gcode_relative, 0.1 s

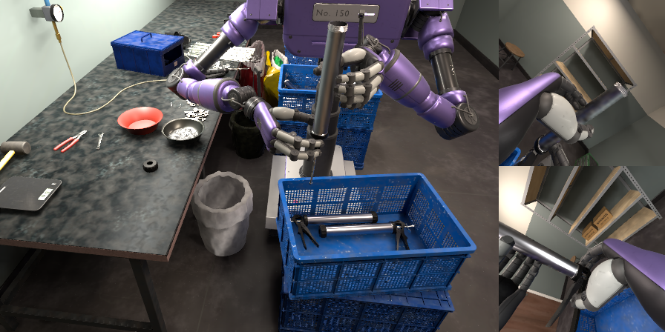R 698 -102 1004, 11 99 -7, 98 -12 -18, 91, tips 24 29 217, 42 141 219, 10 152 218, -17 75 98, -39 73 89. L 719 -88 1220, 61 -79 0, -79 -61 -1, 66, tips 26 -36 217, 36 -128 219, 7 -128 219, -22 -129 213, -49 -133 191. Camera 1700 -213 1635, -78 -9 -62, -12 99 0

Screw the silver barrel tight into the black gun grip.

T1 G91 G1 X0.1 Y0.7 Z0.7 A0.1 B0.3 C-2.9 S76.2
T2 G91 G1 X-0.1 Y0.4 Z1.5 A-0.2 B0.0 C3.6 S65.9
